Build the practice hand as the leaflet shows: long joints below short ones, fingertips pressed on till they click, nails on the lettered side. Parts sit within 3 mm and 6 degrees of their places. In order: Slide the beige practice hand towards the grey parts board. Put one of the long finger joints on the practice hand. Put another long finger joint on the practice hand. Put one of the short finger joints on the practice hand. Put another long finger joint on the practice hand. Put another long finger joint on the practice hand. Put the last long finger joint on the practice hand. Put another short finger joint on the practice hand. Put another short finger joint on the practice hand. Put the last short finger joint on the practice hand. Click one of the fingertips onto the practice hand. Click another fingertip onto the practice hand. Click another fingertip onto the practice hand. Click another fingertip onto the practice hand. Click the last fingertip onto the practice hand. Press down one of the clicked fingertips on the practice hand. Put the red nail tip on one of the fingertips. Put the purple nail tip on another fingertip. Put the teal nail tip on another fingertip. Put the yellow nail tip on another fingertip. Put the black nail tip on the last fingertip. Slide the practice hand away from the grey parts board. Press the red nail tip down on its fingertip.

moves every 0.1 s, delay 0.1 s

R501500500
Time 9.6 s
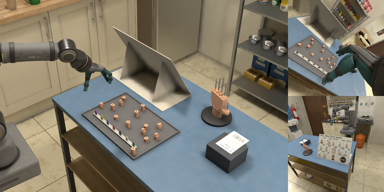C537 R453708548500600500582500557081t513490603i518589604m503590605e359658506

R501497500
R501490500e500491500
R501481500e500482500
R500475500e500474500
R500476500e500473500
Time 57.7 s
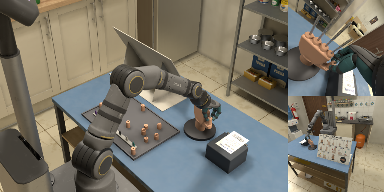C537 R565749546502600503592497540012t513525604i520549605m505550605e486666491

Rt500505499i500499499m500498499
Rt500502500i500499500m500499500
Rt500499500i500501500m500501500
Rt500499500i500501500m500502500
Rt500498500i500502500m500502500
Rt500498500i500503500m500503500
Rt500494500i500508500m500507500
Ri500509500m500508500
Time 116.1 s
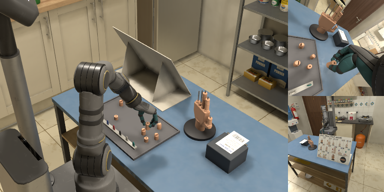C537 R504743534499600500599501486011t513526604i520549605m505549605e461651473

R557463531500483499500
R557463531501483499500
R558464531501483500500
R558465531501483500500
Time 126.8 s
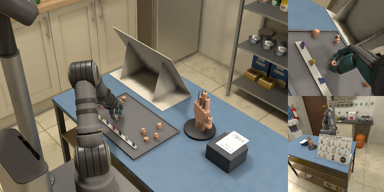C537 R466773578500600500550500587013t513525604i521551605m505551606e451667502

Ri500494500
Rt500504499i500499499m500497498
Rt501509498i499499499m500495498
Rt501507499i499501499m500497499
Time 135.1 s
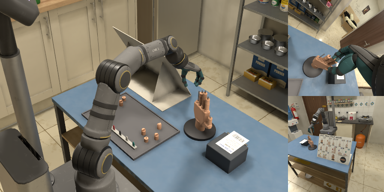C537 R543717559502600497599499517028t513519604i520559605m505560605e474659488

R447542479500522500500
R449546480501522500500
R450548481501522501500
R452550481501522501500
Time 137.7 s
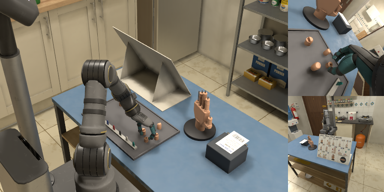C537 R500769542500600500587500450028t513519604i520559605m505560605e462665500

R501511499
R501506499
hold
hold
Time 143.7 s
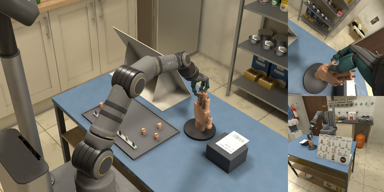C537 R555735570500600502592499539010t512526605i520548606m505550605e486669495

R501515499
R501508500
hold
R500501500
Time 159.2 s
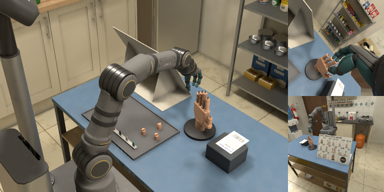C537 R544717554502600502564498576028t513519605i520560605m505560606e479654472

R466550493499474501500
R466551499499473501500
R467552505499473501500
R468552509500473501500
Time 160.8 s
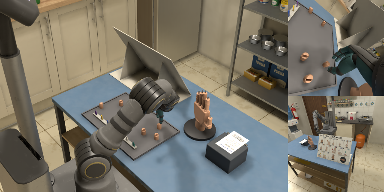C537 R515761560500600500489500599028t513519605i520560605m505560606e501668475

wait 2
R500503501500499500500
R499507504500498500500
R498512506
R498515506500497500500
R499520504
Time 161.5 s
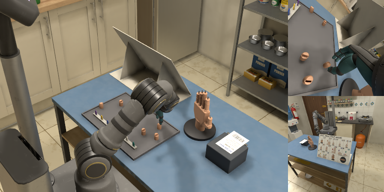C537 R515764562500600500487500599028t513519605i520560605m505560606e502669476

R500522502
R500519501
R500513500
R500507500
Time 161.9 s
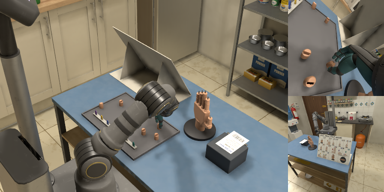C537 R514770563500600500486500599028t513519605i520560605m505560606e505674478

hold
hold
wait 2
Rt500506500i500495500m500494500
hold
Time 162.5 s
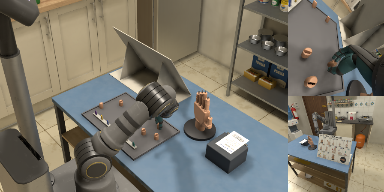C537 R514771563500600500486500599028t513519605i520560605m505560606e506675479

Ri500494500m500494500
Rt500504500i500494500m500494500
Rt500504500
Rt500505499i499497499m500497499
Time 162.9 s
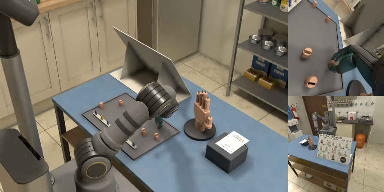C537 R514771563500600500486500599016t513525605i520553606m505553606e506675479

Rt501514495i499494497m500494496
Rt502522491i498490496m500490494
R500497500t502520492m500491495
R500493500t502520492m499490496
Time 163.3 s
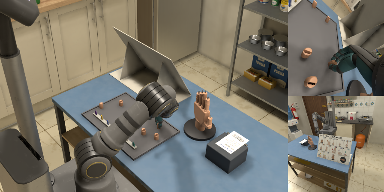C537 R514771563500600500486500599011t513528604i520551605m505551605e506675479

R500484499t502520492i498489496m499489495
R500474499
R501469499500502500500
R502470499500504500500
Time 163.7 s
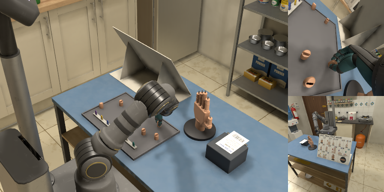C537 R514768563500600500486500599011t513528604i520551605m505551605e504672478

R505473497500508500500
R509474494500513500500
R513474491500518500500
R518473488500521500500
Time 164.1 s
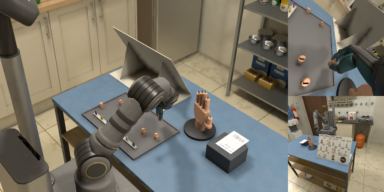C537 R515759562500600500493500600011t513528604i520551605m505551605e499667476

R520472486500524500500
R523472484500525500500
R523473483500525500500
R525473482500526500500
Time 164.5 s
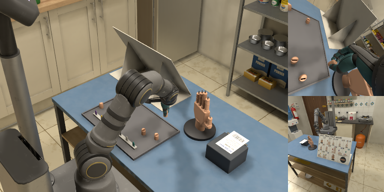C537 R521750558500600500517500599011t513528604i520551605m505551605e490660474

R525474482500526500500
R525475482500526500500
R526475482500526500500
R527476482500526500500
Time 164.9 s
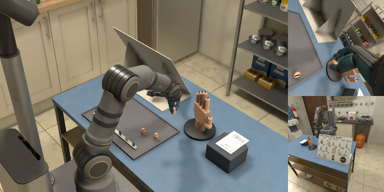C537 R529742552499600500544500590011t513528604i520551605m505551605e481655473

R528477482500526499500
R528478481500526499500
R529479481500526499500
R530480482500526500500
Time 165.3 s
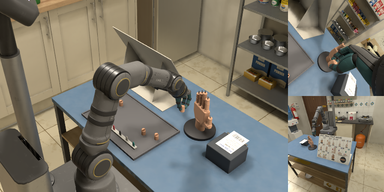C537 R537735547500600500567500574011t513528604i520551605m505551605e475653473

R532482482500526500500
R532484483500526500500t501519492m500490496
R532487486500524500500
R531491489499522499500
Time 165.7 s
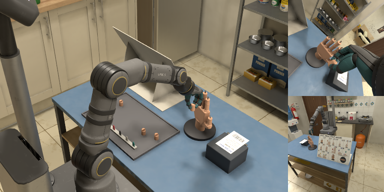C537 R546729541499600500585500553011t513528604i520551605m505551605e474653474

R530496493499520499500
R527499497500518499500
R524503502500517500500
R521507506500516500500
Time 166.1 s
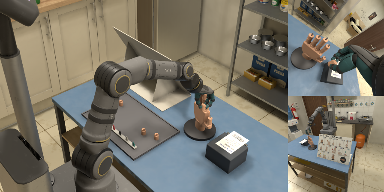C537 R556727538500600500595500532011t513528604i520551605m506552605e476655478

R519512510500517500500
R517515514500518499500
R514516516500518499500
R510515516500516499500
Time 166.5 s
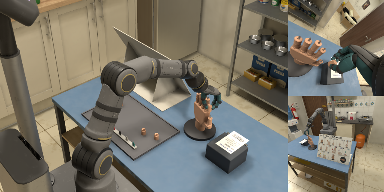C537 R562730541499600500599501514011t513528604i520551605m506552605e480660486

R507513512500512500500
R504511508500508500500
R503508505
hold
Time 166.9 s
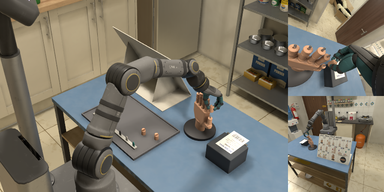C537 R565735545500600500600500499011t513528604i520551605m506552605e482665493

hold
hold
hold
hold
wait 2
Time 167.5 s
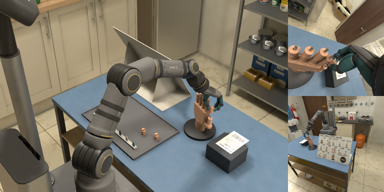C537 R565736546500600500600500497011t513528604i520551605m506552605e483666494

R499504499501501497500
R498508498501501495500
R498510498
R499509498
R500508499
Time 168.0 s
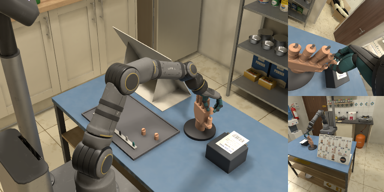C537 R565738546503600501600497496011t513528604i520551605m506552605e481666494

R501507499
R500506500
R500506500
hold
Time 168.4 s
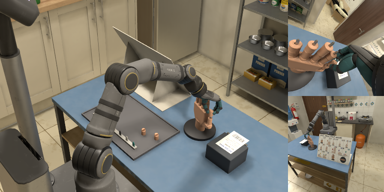C537 R565740546504600501600496496011t513528604i520551605m506552605e481667495

hold
hold
R501501499
Rt503519492i498490496m499489494
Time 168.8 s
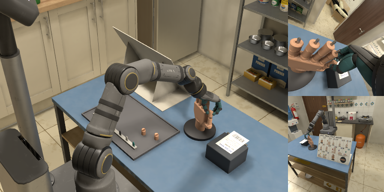C537 R564741546504600501600496496011t513528604i520551605m506552605e481667496

hold
hold
R501503500
R501506500
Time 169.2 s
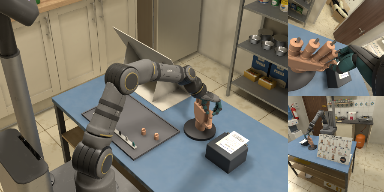C537 R564741546504600501600496496011t514528604i520551605m505551605e481667495

R501509500
R501511499
R501512499
R501512499
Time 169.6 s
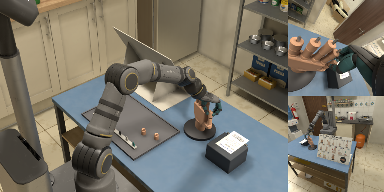C537 R564742546504600501600496496010t514528603i520551604m505551604e481667496

hold
R501509500
R500505499t502521492m499491497
R501503499
R501501499
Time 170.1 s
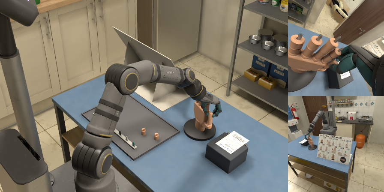C537 R564744546505600501600496496010t514528603i520551604m505551604e481668496

R501500499
R501499499
hold
R501500499
hold
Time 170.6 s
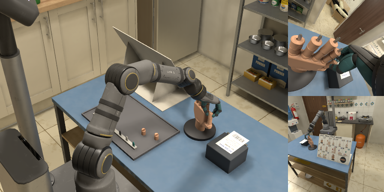C537 R564743546504600501600496496010t514528603i520551605m504551605e481667496

Rt501517494i498491497m500492496
Rt500514495i498492498m500493497
Rt501517494i498491497m500492496
Rt501519493i498490497m500491496
Rt501521492i498489496
hold
R501500499500499500500
R501500499500496500500
R501499499500494500500
hold
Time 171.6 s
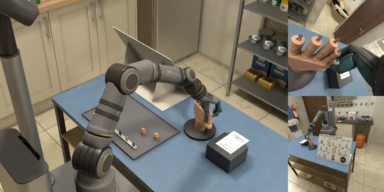C537 R564743546504600501600496498010t513528604i520551605m504551605e481667496

hold
R501499499500498500500
hold
Rt500517494i499491497m500492497
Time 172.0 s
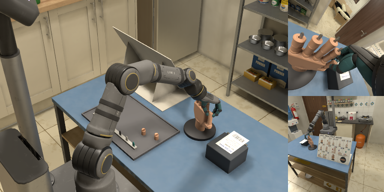C537 R564743546504600501600496502010t513528604i520551605m504551605e482667495

Rt500519492i499490496m500491496
Rt501520492i498489496
Rt500516494i498491497m500493497
hold
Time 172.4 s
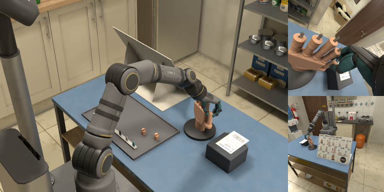C537 R564743546504600501600496503010t513528604i520551605m504551605e482667495

Rt500514495i499492497
Rt499510497i499495498m500495498
Rt500503499i500498499m500498499
Rt500499500i500501500m500501500
Ri500501500m500501500
Rt500499500i500502500m500502500
Rt500498500i500502500m500502500
Rt500494500i500506500m500506500
Rt500493500m500506500
Rt500495500m501505500
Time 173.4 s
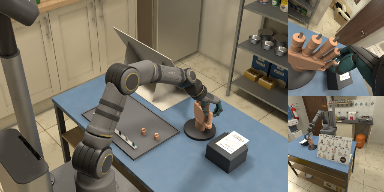C537 R565743546504600501600496503021t513522604i520557605m504556605e482666495

hold
R500499500
R500495499
R500490499
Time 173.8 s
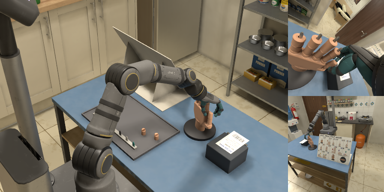C537 R565743546504600501600496503028t513519604i520559605m505560605e482666495

R499484497
R497481493500498500500
R489481485500494500500
R480483477500490500500
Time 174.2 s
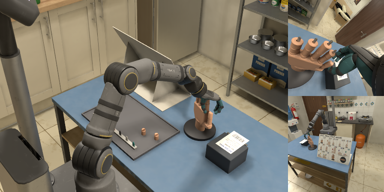C537 R564738545504600501600496504028t513519604i520559605m505560605e481665493

R466484476500486501500
R454486481499483501500
R442488493499480501500
R435491505499478501500
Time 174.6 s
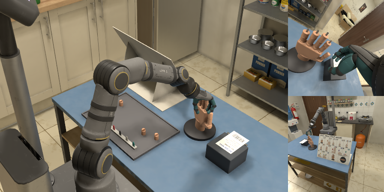C537 R553733538504600502598496519028t513519604i520559605m505560605e475657483

R431496516499477501500
R431499524499476501500
R432503530499476501500
R434506534499476501500
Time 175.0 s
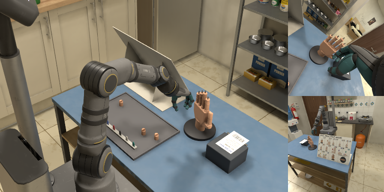C537 R532732543503600501590496542028t513519604i520559605m505560605e467652473

R435509536499477501500
R437511537499477501500
R438513538500477501500
R439515539500476501500
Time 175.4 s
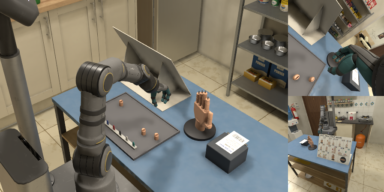C537 R512735555503600501577497564028t513519604i520559605m505560605e464651472

R439516540500476501500
R440518541500476501500
R441520540500477501500
R442522540500477501500
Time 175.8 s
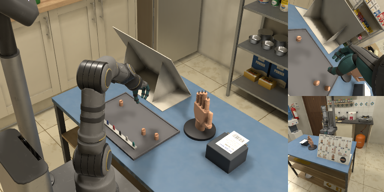C537 R492740567502600501558498581028t513519604i520559605m505560605e463653478

R442523540500477501500
R442525540499476501500
R443526540500476501500
R445527539500477501500
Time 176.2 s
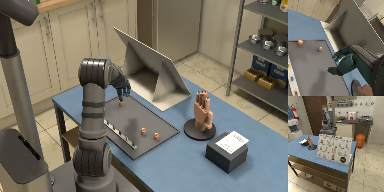C537 R474747580501600500536499593028t513519604i520559605m505560605e462657488

R448527536500478501500
R452527533500480501500
R459524528500482501500
R467520522500486501500
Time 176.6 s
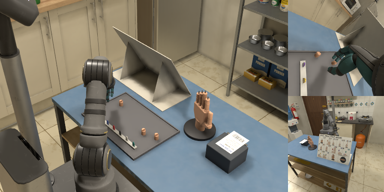C537 R457756592501600500513500599028t513519604i520559605m505560605e462664499

R477515516501489501500
R485510510501493501500
hold
R497502502
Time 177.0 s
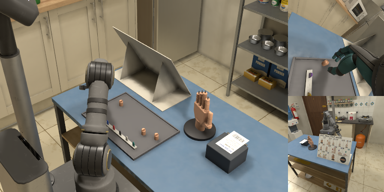C537 R449761597500600500501500600028t513519604i520559605m505560605e463671505

hold
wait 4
R500503502500499500500
R499507504
R498512506
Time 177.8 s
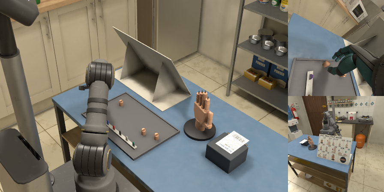C537 R449762597500600500500500600028t513519604i520559605m505560605e463672506

R498515507500499500500
R499519505
R500522503
R500519500
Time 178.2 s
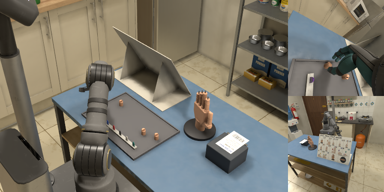C537 R448766600500600500499500600028t513519604i520559605m505560605e462675509

R500513500
hold
R501503499
hold
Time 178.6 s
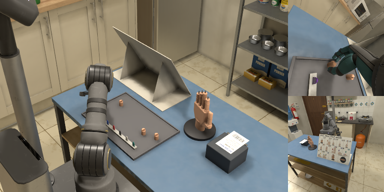C537 R448771600500600500499500600028t513519604i520559605m505560605e461678511

R501500499
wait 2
Rt500505500i500495500m500495500
Rt500510500i500491500
Ri500496500m500495500
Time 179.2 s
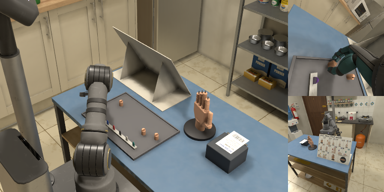C537 R448772600500600500499500600027t513519604i520558605m505559605e461678511

Rt500503500i500495500m500495500
Rt500501500i500499500m500497500
Rt500507498i499495499m500496498
Rt501517494i498493497m500493496
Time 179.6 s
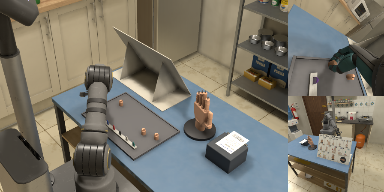C537 R448771600500600500499500600015t513526604i520552605m505553606e461678511

Rt502523490i498490496m499490495
R501497500t502521491
R501492500i498489497m500490496
R501483500i498489496
